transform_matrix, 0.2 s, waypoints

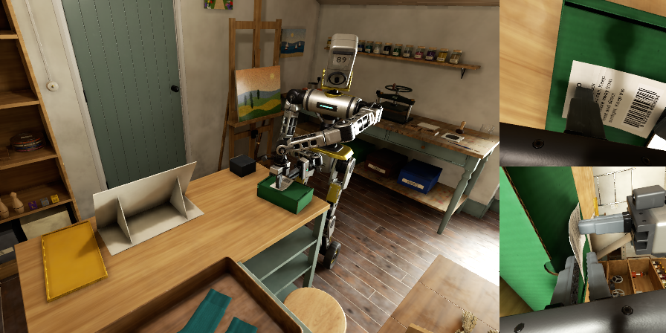R 413 -21 99, 94 -27 -20, 21 0 98, 12. L 511 -28 89, 0 0 -100, -100 3 0, 0. Base. Camera 1560 548 845, -71 -51 -48, -60 80 4
right matrix: 0.263 0.205 0.943 0.413 0.963 0.001 -0.269 -0.021 -0.056 0.979 -0.197 0.099; gripper: 0.012
left matrix: -0.028 -1.000 0.001 0.511 -1.000 0.028 0.001 -0.028 -0.001 -0.001 -1.000 0.089; gripper: 0.000
base: 0.000 0.000 0.000

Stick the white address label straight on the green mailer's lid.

right matrix: 0.264 0.207 0.942 0.413 0.963 0.001 -0.270 -0.021 -0.057 0.978 -0.199 0.099
left matrix: -0.027 -1.000 0.000 0.511 -1.000 0.027 0.000 -0.028 0.000 0.000 -1.000 0.086
